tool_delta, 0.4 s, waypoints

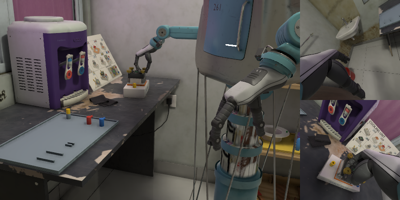R -29 321 1492, 1 100 -1, -94 1 34, 17, tips 14 31 123, 24 64 125, 6 63 125. L 177 241 531, 0 100 0, 90 0 43, 96, tips 15 12 123, 21 -106 124, 4 -106 125. Base. Camera 1163, 1 31 95, 100 -2 0

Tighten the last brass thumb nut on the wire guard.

R502501500499500596485t503511497i499493498m500497499 L500500500 B500500500
